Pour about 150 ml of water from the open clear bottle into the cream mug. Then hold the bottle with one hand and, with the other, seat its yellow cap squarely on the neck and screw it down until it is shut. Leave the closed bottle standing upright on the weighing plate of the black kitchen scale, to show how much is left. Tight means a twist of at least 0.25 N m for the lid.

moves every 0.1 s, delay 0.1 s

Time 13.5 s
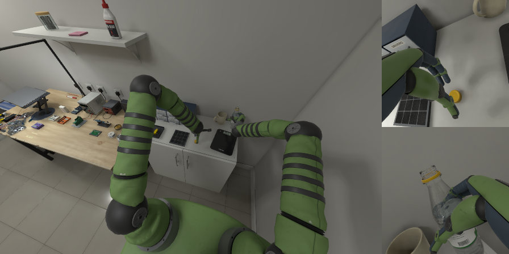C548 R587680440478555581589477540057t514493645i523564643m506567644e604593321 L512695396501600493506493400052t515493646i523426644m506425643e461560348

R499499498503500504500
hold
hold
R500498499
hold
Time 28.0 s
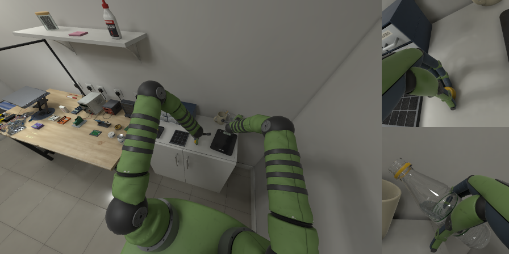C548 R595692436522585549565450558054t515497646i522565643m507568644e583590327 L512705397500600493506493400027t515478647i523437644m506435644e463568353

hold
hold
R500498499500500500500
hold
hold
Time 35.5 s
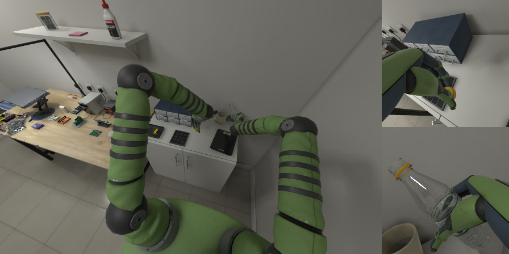C548 R586679436488565575585468541054t515497646i522565643m507568644e596585322 L513662396505600495558493419027t515478647i524436644m506435644e461545335

R457496464511504513500 L519457492499465501500t502489500i499507497m500504498
R452499459511505512500 L524461490499464501500
R449500456510506511500 L526466489499463500500e529510503
R447501455510506511500e486512509 L528468489499462500500e531513505
R447501455510506510500e484516511 L529470488500462500500e532515505
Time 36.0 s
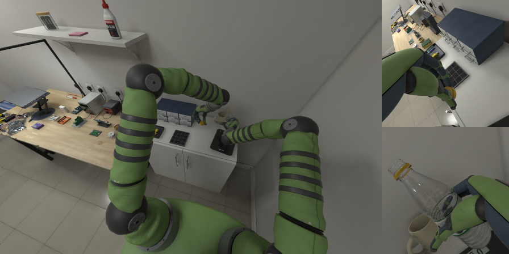C548 R567677422483549586593478530054t514497646i522565643m507568644e593586323 L522645393507600496591492459027t516478647i524437644m506435643e471547334

R446501455510506510500 L529470488500463500500
R446500455510506510500 L528473488500464500500
R447500456510506511500 L525477490499467500500
R451501459509506510500 L520487492499474500500e530513499
R457501464508505509500 L514497494499481500500e526510496
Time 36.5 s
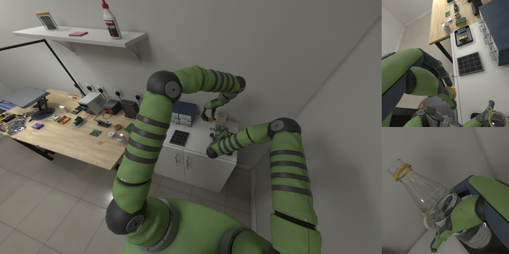C548 R545677404485533593598489519054t514497646i522565643m506568644e584594328 L534633389508600500599492510027t516478647i524437644m506435643e484552334

R467501472506504507500 L508507496e521506494
R477499481505502505500 L504512497500495500500e514505497
R488499490 L501512499
L500509499
R498499498t502508501
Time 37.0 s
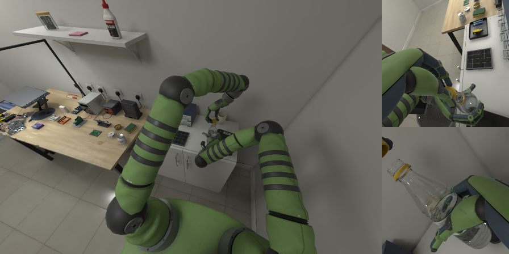C548 R534677395487524596599496514054t514497646i522565643m506568644e578599331 L537637388508600500597492523027t516478647i524437644m506435643e490554332

hold
L499500499
hold
hold
hold
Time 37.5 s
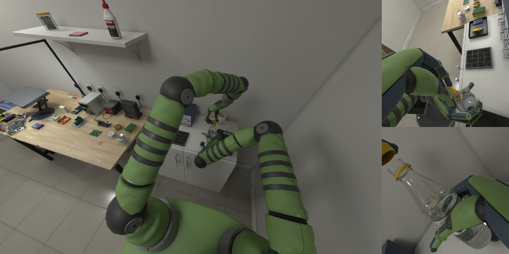C548 R533677394487524596599496515055t515497645i522566643m506568644e578599331 L537638388508600500597492523027t516478647i524437644m506435643e490554333

L500500501499500499500
L501501503498500498500
L501503504498500497500
L501504504
L501505502499500498500
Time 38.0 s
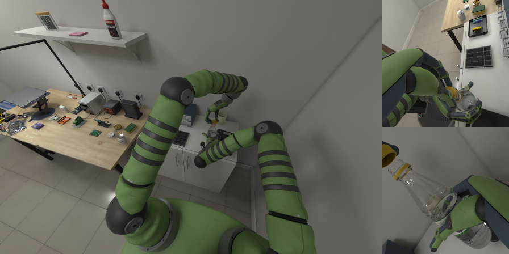C548 R533677395487524596599496515055t515497645i522566643m506568644e578599331 L538639389510599498597490523027t516478647i524437644m506435643e489555334

L501506500
L500506499
L500506498
L499505498
L500504499
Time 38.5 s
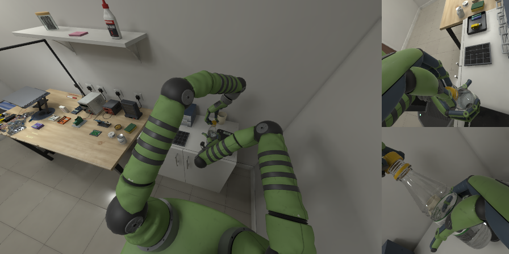C548 R533677394487524596599496515055t515497645i522566643m506568644e578599331 L538641389511599497597490523027t516478647i524437644m506435643e490556335

hold
hold
L499500499
hold
hold
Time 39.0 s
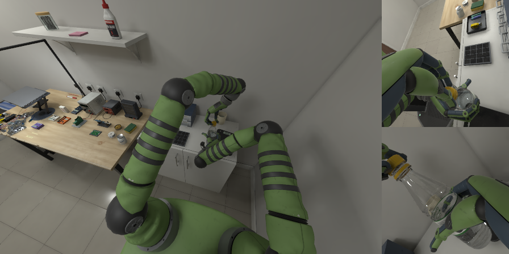C548 R533677394487524596599497515055t515497645i522566643m506568644e578599331 L538642390511599497597489523027t516478647i524437643m506435643e490556335

L500500499500507500500t501485500i498508498m500504499
L500500499500515500500t501484500i498509498m500505499
L500500499500527499500
L500500499500536499500
L500500499500542499500
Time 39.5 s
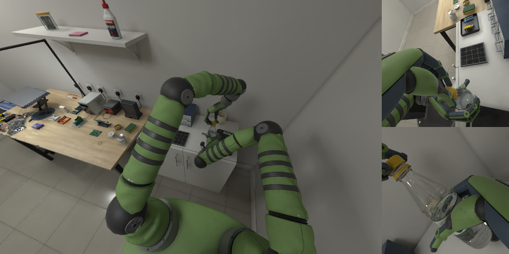C548 R533677394487524596599497515055t515497645i522566643m506568644e578599331 L538642390511599495599489505026t516478647i523437644m506435644e488554333

L501500499500544499500
L501500499500545499500e479484494
L501500499500545498500
L500500499500545498500
L500500499500544498500
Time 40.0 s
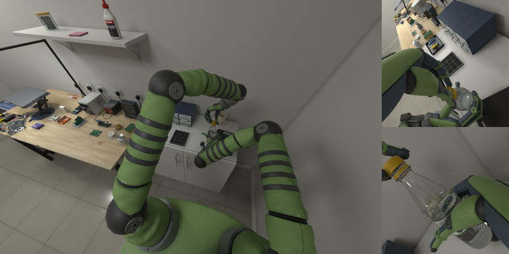C548 R533677395487524596599497515055t515497645i522566643m506568644e578599331 L538642389508599488582487444026t516478647i523437644m506435644e480547330

L501500498500544499500
L501500498500544499500
L500500498500544499500
L500500499500544498500
L500500499500542498500t500484499
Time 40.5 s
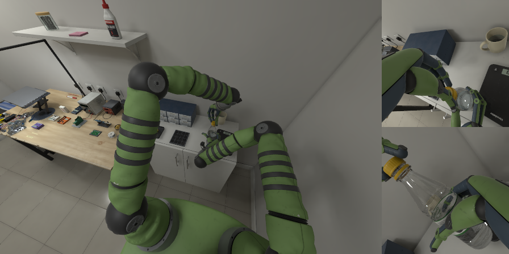C548 R533677395487524596599497515055t515497645i522566643m506568644e578599331 L538642389500599485532486406026t516478647i523437644m506435644e469541328

L500500499499539498500e472499505
L500500498499535499500
Rt500509502m500496498 L500500499500532499500
L500500499500529499500
L501500498500528499500
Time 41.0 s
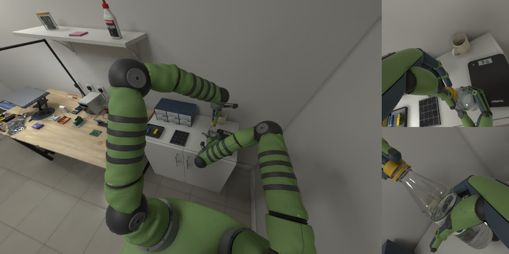C548 R533677395487524596599497515054t515498645i522566643m506568643e578599331 L538642389494599486479485403026t515477647i523437644m506435644e458541329

L500500499499527499500
L500500499499526499500
L500500499499526499500
L500500499500526499500e479513515
L500500498500526499500
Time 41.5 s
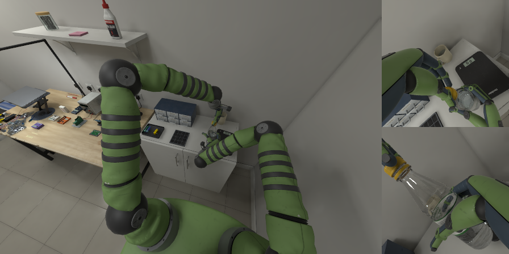C548 R533677395487524596599497515053t515498646i522566643m506568643e578599331 L538642389490599489443485419026t515477647i523437644m506435644e451543333

L500500499499526499500
L500500499499526499500
L500500499499526499500
L500501498499526499500
L500500498499526499500
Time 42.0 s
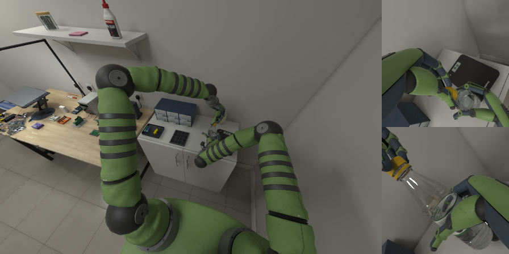C548 R534677395486524596599497515053t515498646i522566643m506568643e578599331 L538642389487599494417486446026t515477647i523437644m506435644e442550340

L500500498499526499500
L500500499499527499500
L500500499498527499500
L500500499498528499500e489535524
L500500499499529499500
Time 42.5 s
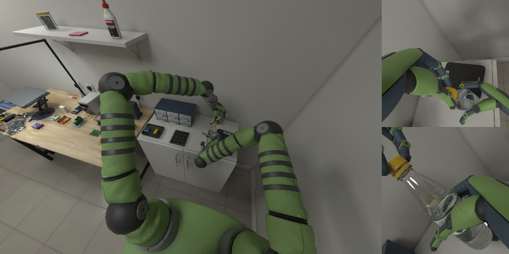C548 R534677395486524596599497515053t515498646i522566643m506568643e578599331 L537642389487599498403487482026t515477647i523437644m506435644e437561348

Rt499507501i500492498 L500500498499530499500
L500500498499531499500
L500500498499533499500
L500500498499535499500
L500500498499537500500e516536520
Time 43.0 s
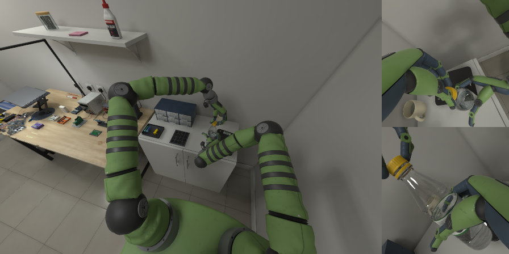C548 R534677395486524596599497515054t515498645i522566643m506568643e578599331 L537642389489599504404488526026t515477647i523437644m506435644e436574356

L500500498499536500500
L500500498499533500500
L500500499499527500500
L500500498499520500500
L500500498499512500500
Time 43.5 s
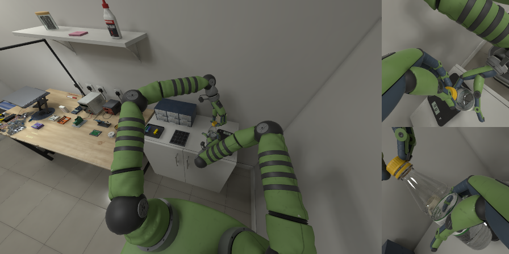C548 R533677394486524596599497515054t515498645i522566643m506568643e578599330 L537642389493599508427489567026t515477647i523437644m506435644e442584361

hold
hold
hold
L500500499500505501500t501481500i499512496m500507497
L500500499500511500500t502474498i498516494m500509496
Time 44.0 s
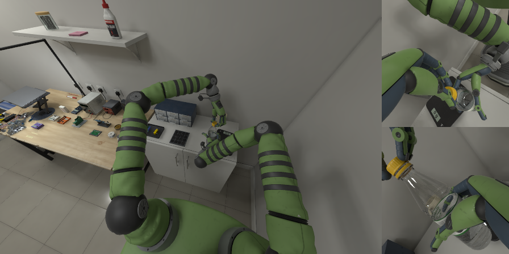C548 R534677394486524596599497515054t514498645i522566643m506568643e578599330 L537643389493599508432490573026t515477647i523437644m506435644e444585361

L500500499500518500500t502473498
L499500498500523499500t502471498i497518494m500511496
L499500498499526500500
L499499498499526500500
L499500499499523500500
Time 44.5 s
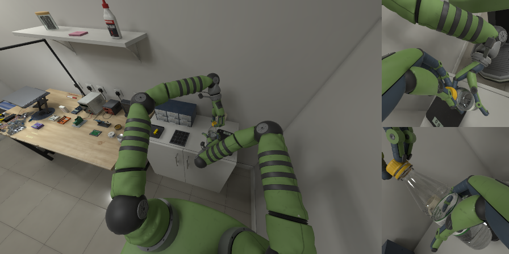C548 R533677394487524596599497514054t514498645i522566643m506568643e578599331 L537643389496599509455490589025t516476647i523438644m506436644e450588363

R500498499500500499500 L500500499500518500500
L500500498500512500500
L500500498
Rt502508502m499497499
Lt498471498i498517494
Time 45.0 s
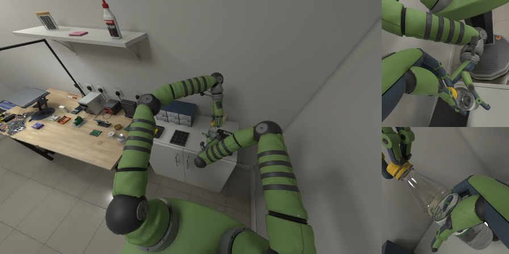C548 R533677394487524596599496514054t514498645i522566643m506567643e578599331 L537643389498600509473490596024t518477647i523438644m506436644e454589363

hold
hold
L500499498500504500500
R501499499499499500500 L500499499500507500500t497471497
L500499499500511500500e510508502
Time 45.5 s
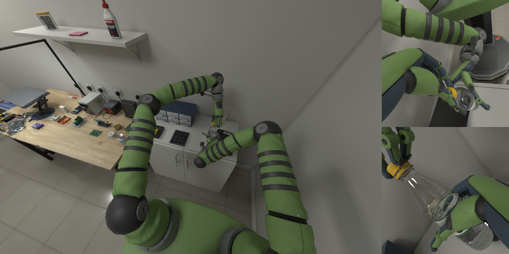C548 R533677394488524596599496514053t514498646i522566643m506567643e577599331 L537643389499600510475490596024t517476647i524438644m506436644e454589363

L500499499500513500500
L500499498500513500500
L500500498500511500500
L500499498500507500500
Ri499492498m501500500 L500499499
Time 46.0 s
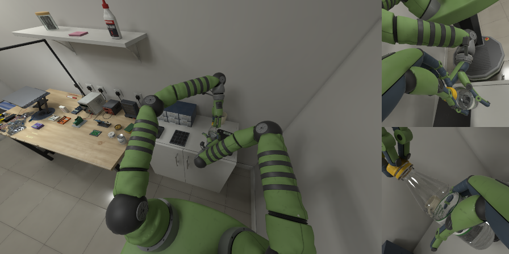C548 R534677394488524596599496514052t515499646i523566642m506565642e578599331 L537643389500600510490491599024t517476647i524438644m505436644e457591363

R500498499 L500499499500502500500
L500499499500502500500t497472498
L500499498
hold
R500498499500498500500t501509501i500491498m499498499
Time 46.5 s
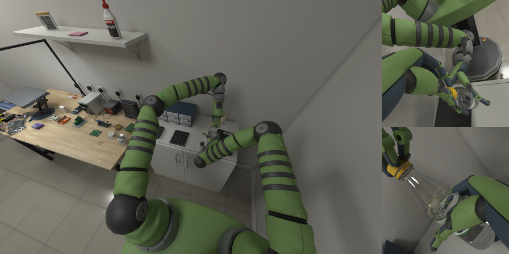C548 R534677394488525596599496514052t515499646i522565642m506565642e578599331 L537643389501600509492491599024t517476647i524438644m505436644e458591363

R499499499500496500500t501509502
R499499499500494500500m500498500
R499499499500492500500m500499500
R499499499499491500500 Lt496472497
R499498499499491500500
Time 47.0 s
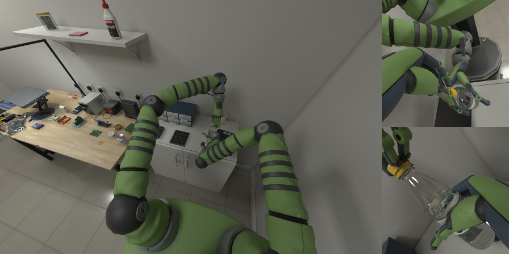C548 R533677394482524595598496519049t515501647i523565642m506564642e579598330 L537643389501600509492491599024t517476647i524438644m505436644e458591363

R499498499500492501500
R500498498500494501500
R500499498500495500500
hold
hold
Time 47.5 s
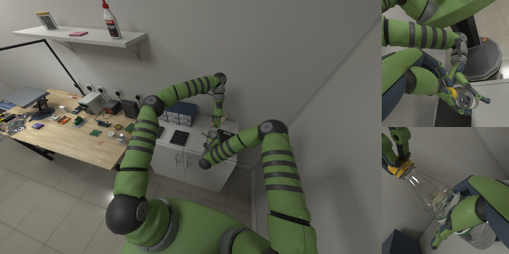C548 R532677394474524594596497527048t515501647i523565642m506564642e581596329 L537643389501600509492491599024t516476647i524438644m505435644e458591363

hold
L500499499500504500500
L501499498500507500500
L501499498500510500500
L501499498500512500500t495472498
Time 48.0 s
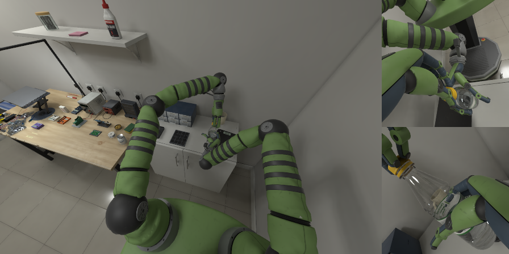C548 R532677394474524593596497528048t515501647i523565642m506564642e581596329 L537643389501600509496491599024t516476647i524438644m505435644e459591363

L500499498500511500500
L500499498500510500500e508498498
hold
hold
hold
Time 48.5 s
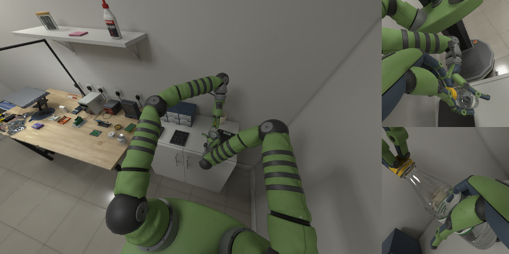C548 R532677394474524593596497528048t515501647i523564642m506564642e581596329 L538643389503600509508491599024t515476647i524438644m505435644e461591363

hold
L500499499500500500500t498486499i499508497m501506498
Lt501500500i499500500m500501500
Lt500501500i500499500m500499500
Lt500501501i500499500m500498500
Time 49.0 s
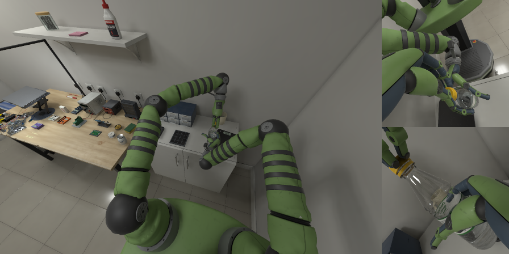C548 R532677394473524593596497528048t515501647i523564642m506564642e581596329 L538643389503600509507491599027t515478647i524437644m505435644e461591363

R500498499 Lt499501501i500498500m500497500
Lt499502500i500498500m500497500
Rt501505500i499493499 Lt499511499i500492499m500492500
Lt500516498i500489499m500489499
Lt501512499m501492500
